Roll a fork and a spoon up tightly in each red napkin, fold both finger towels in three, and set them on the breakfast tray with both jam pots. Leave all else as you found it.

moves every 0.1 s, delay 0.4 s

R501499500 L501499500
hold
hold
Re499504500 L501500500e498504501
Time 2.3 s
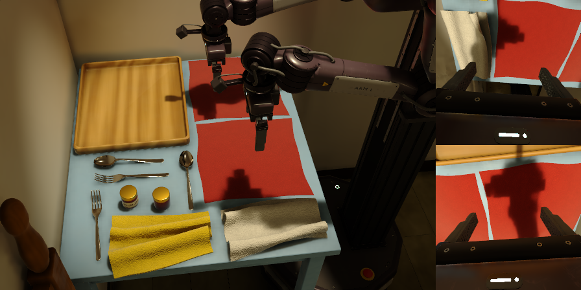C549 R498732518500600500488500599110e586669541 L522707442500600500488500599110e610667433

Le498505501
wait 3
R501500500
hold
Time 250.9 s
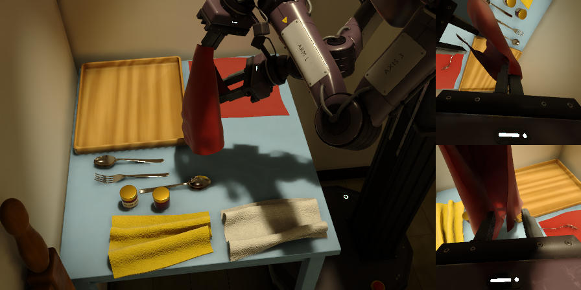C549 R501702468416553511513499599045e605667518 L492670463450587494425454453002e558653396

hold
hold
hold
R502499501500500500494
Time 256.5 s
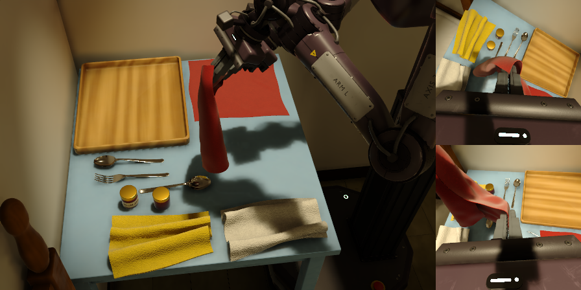C549 R502692472424560475469499595002e605665547 L496672445443582493460480590002e580659384

R501495501500495498500 L503501496491514498500
R500495502500495499500 L504501495491513498500
R500496502501495499500 L504501495491513498500
R500495501501495499500 L503501496491514498500
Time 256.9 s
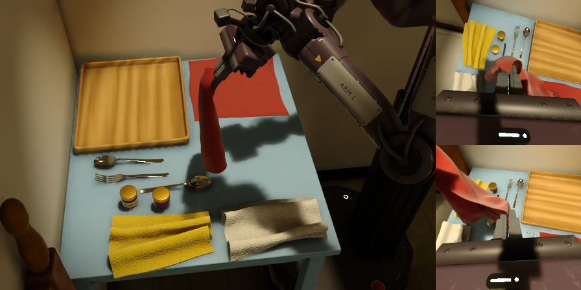C549 R502691473427561471463500593002e603664551 L497673443443582493477492597002e584660384

R500494501500496499500 L503501496491514498500
R500495502500496499500 L503501495491514497500
R500495502501495499500 L503501495491514497500
R500495501501495499500 L504501496492513497500
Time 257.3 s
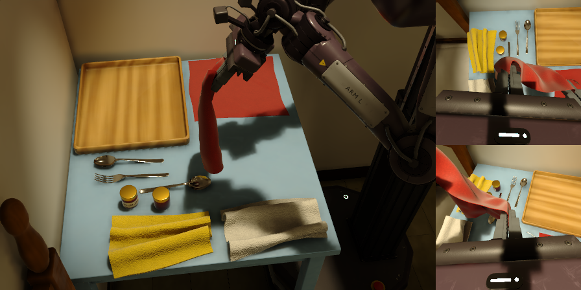C549 R501689473431564466456500590002e603663555 L498673440444583494501508600002e589662386

R500495501500495499500 L504501496492513497500
R501495501500496499500 L503501496491513497500
R501495502501496499500 L503501496491513497500
R501496501501496499500 L503500497493511498500
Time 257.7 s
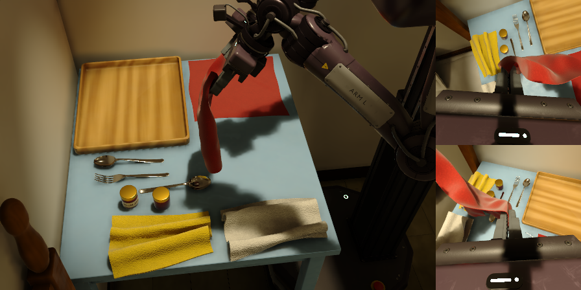C549 R501686474434565462450500586002e603662556 L499674438447584495523520595002e593664390

R501497501500497499500 L503500498496507499500
L502500498498503499500
hold
hold
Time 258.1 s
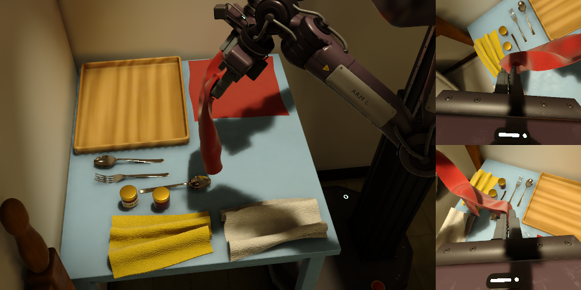C549 R500685475438567459444500583002e603663555 L500675436450586494542530586002e595666393

hold
hold
L501499500500501500500
hold
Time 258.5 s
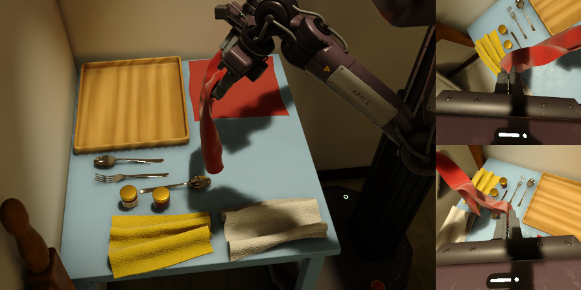C549 R500684475439567457443500582002e604663553 L500675436450587494546532583002e596666395

hold
hold
hold
hold
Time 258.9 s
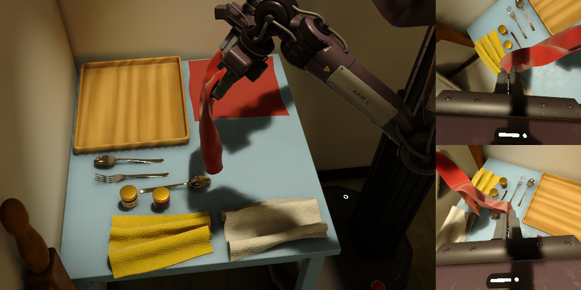C549 R500684475439567457443500582002e604663553 L500675436451587494547532583002e596666395

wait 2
Le496497492
hold
R501500500501500500500 L501500500499501500500
R501499501501499499500 L502501500498503499500e498500498
R500498502501498499500 L503501499496507498500
R500497504501498499500 L503501498495510497500
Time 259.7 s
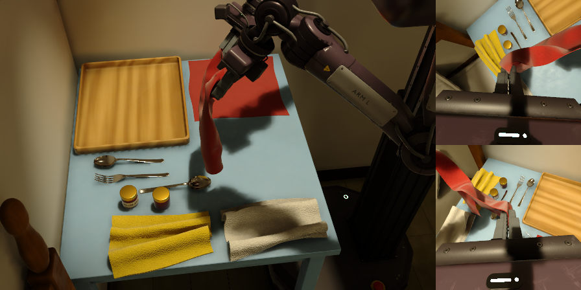C549 R500684475439567457443500582002e604663553 L500675436451587494547532583002e595666394

R501497505501498498500 L504501497494512497500
R501496506501497498500 L504502497493514497500
R500497506502497498500 L504502497492514496500
R500497505502497497500 L504502496493514496500
